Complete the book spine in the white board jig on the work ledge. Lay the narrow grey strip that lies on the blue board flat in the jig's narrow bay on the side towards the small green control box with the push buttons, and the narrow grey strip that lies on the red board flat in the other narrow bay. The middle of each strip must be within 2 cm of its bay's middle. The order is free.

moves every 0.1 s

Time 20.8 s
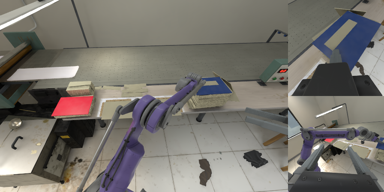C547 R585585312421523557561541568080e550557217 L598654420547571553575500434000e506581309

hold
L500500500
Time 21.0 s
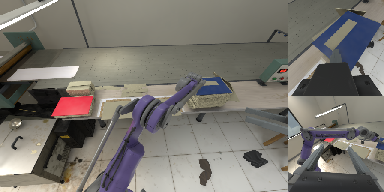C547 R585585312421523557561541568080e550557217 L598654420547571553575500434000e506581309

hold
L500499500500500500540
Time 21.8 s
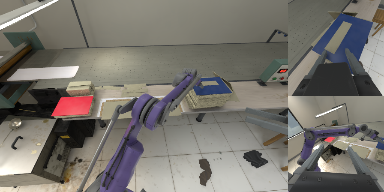C547 R585585312421523557561541568080e550557217 L599651422557570543560500420062e505583312

L503500507501517498500
L503500506500517498500
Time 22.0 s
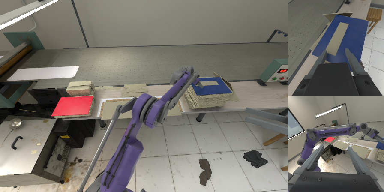C547 R585585312421523557561541568080e550557217 L600651424563569536550499413062e505585315

L502500507500516499500
L502500506501516499500
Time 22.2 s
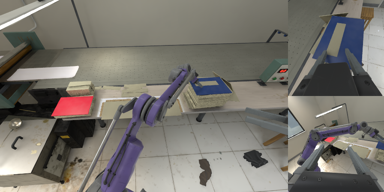C547 R585585312421523557561541568080e550557217 L600651425567569528539499408062e505589319

L502500506501517499500
L503500507500517499500
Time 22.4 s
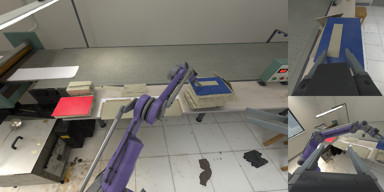C547 R585585312421523557561541568080e550557217 L601651426570568520527500404062e505594323

L503500508500516498500
L502500506500515498500
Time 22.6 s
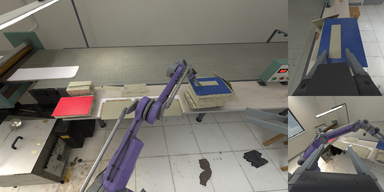C547 R585585312421523557561541568080e550557217 L601651428573568511516499401062e506603328

L501500503501510499500
L500500501500505499500
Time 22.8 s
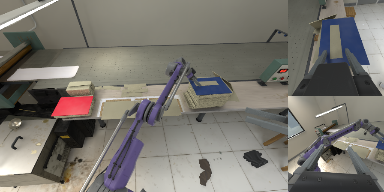C547 R585585312421523557561541568080e550557216 L601651428574567508511500401062e506611332

hold
L500500500500500500500
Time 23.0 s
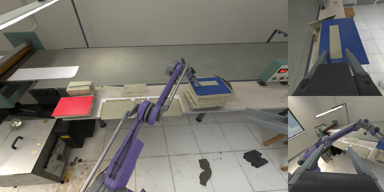C547 R585585312421523557561541568080e550557217 L601651428574567506509499400062e506614333

hold
hold
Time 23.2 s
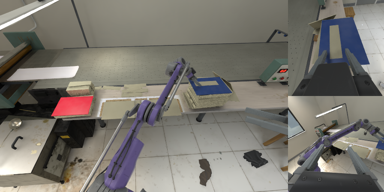C547 R585585312421523557561541568080e550557217 L601651428574567507509500400062e506614333

hold
L499502500
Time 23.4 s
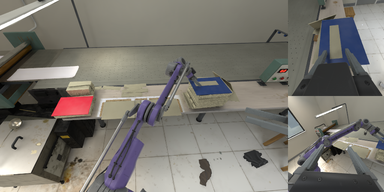C547 R585585312421523557561541568080e550557217 L601651428574567507509500400062e506614333

L498504500500501500500
L498504500
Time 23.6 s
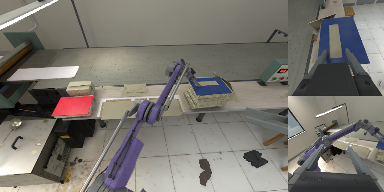C547 R585585312421523557561541568080e550557217 L601652428574567506508500400062e506613333

L499504500
L500504499
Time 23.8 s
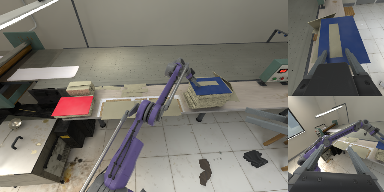C547 R585585312421523557561541568080e550557217 L601652428574567506508500400062e506613333

L500503500
L500503500
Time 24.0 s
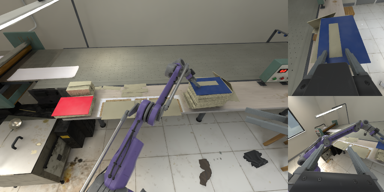C547 R585585312421523557561541568080e550557217 L601653428574567506508500400062e506613333

L500504500
L500504500
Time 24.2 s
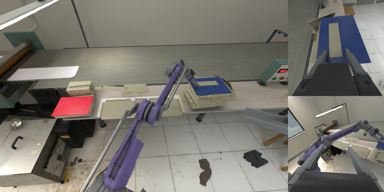C547 R585585312421523557561541568080e550557217 L601654428574567506508500400062e506612332

L500500500
hold
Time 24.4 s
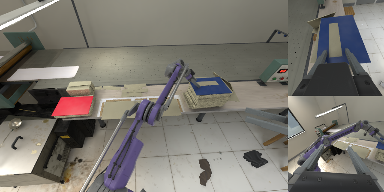C547 R585585312421523557561541568080e550557217 L601653428574567506508500400062e506612332

hold
hold
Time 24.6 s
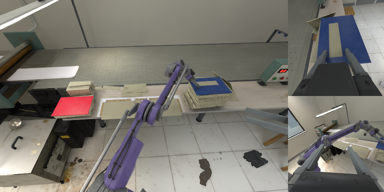C547 R585585312421523557561541568080e550557217 L601654428574567506508500400062e506612332

hold
hold
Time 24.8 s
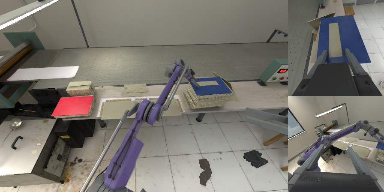C547 R585585312421523557561541568080e550557217 L601654428574567506508500400062e506612332

L500500500500500500460
L500500500500500500460
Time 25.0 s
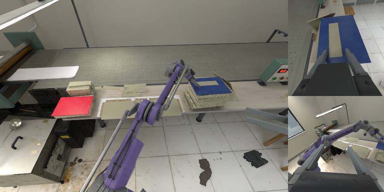C547 R585585312421523557561541568080e550557217 L601654428574567506508500400056e506612332

L501500500500500500460
L501500500500500500460
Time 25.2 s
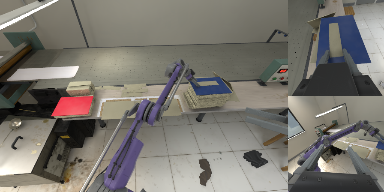C547 R585585312421523557561541568080e550557217 L601654428574567506508500400045e506612332

L500500500500500500490
L500500500500500500490
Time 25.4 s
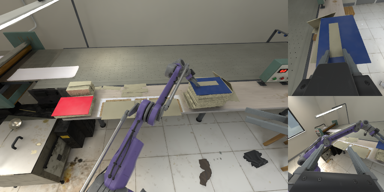C547 R585585312421523557561541568080e550557217 L601654428574567506508500400045e506612332

L500500500500500500490
hold
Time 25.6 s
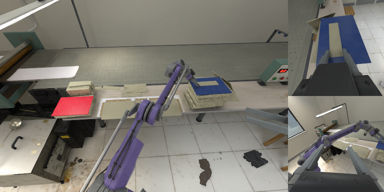C547 R585585312421523557561541568080e550557217 L601654428574567506508500400045e506612332

hold
hold
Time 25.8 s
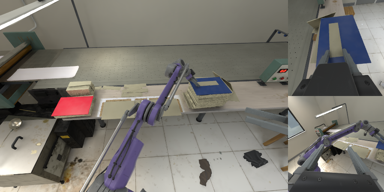C547 R585585312421523557561541568080e550557217 L601654428574567506508500400045e506612332

hold
L494491498500499500500
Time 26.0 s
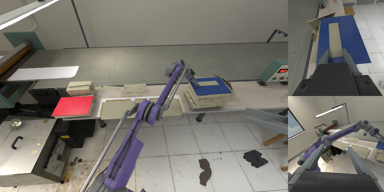C547 R585585312421523557561541568080e550557217 L601653428574567506508500400045e506612332

L487483495500498500500
L478482491500493500500
